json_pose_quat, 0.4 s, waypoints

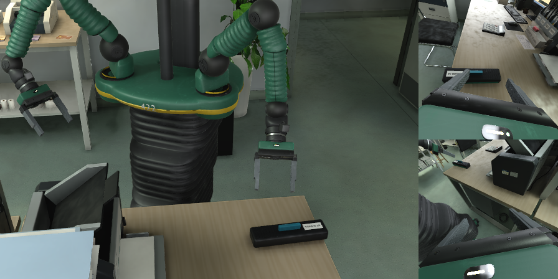R 376 -281 218, 25 70 -67, 95 -31 3, 110. L 377 502 145, 74 18 -65, 24 -97 1, 99. Base. Camera 1580 685 1086, -80 -27 -54, -32 95 1
{"right": {"position": [0.376, -0.281, 0.218], "rotation": [0.228, -0.738, -0.539, -0.336], "gripper": 0.110}, "left": {"position": [0.377, 0.502, 0.145], "rotation": [0.048, -0.901, -0.113, -0.415], "gripper": 0.099}, "base": [0.000, 0.000, 0.000]}

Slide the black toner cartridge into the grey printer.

{"right": {"position": [0.376, -0.280, 0.218]}, "left": {"position": [0.372, 0.543, 0.113], "rotation": [0.104, -0.878, -0.225, -0.409]}}
